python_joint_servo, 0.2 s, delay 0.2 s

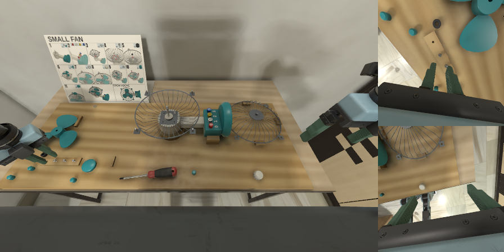R joints 127 79 -81 130 -79 101 -126, 373 -351 225, 1 0 -100, -2 -100 0, 110. L joints 97 91 -81 114 85 -78 -107, 383 488 72, 0 -1 -100, 75 -66 1, 23. Torso joints 363. Base. Head 0 55. Camera 202 0 514, 58 0 -82, 0 -100 0
right.servo_j([2.210, 1.371, -1.412, 2.268, -1.383, 1.754, -2.201])
right.gripper.move(0.110)
left.servo_j([1.699, 1.582, -1.407, 1.991, 1.491, -1.353, -1.873])
left.gripper.move(0.023)
torso.move(0.363)
base.move(0.000, 0.000, 0.000)
head.move(0.001, 0.954)

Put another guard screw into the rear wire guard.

left.servo_j([1.689, 1.593, -1.411, 1.981, 1.485, -1.339, -1.918])
